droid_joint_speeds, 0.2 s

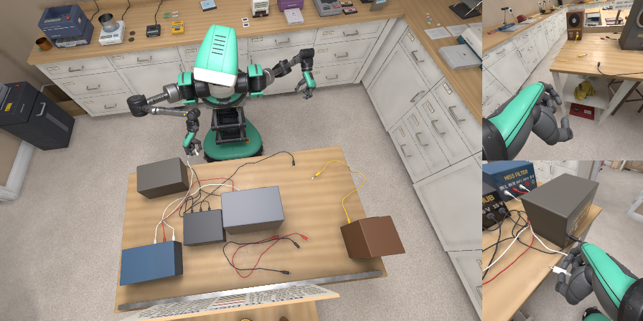R joints 138 57 -97 131 76 -99 151, 513 -170 60, 39 34 -85, 35 -91 -20, 0, tips 18 35 107, 18 57 109, 7 45 63, -10 42 56, -22 42 51. L joints 141 142 -62 133 110 -97 39, 251 449 125, 26 -41 -88, -82 -57 3, 17, tips 17 -24 106, 17 -69 108, 6 -43 74, -10 -40 66, -22 -39 60. Torso joints 98. Base. Camera 1083 74 1110, -43 -1 -90, 10 99 -5

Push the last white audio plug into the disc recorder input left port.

[0.03, 0.64, 0.08, 0.36, 0.09, -0.17, -0.02, 1.00, 0.000, 0.000, 0.000, 0.000, 0.000, 0.000, 0.000, 0.000, 0.000, 0.000, 0.000, 0.000, 0.000, 0.000, 0.000, 0.00, 0.00, 0.00, 0.00, 0.00, 0.00, 0.00, 0.82, 0.000, 0.000, 0.000, 0.000, 0.000, 0.000, 0.000, 0.000, 0.000, 0.000, 0.000, 0.000, 0.000, 0.000, 0.000, 0.000, 0.000, 0.000, 0.00]
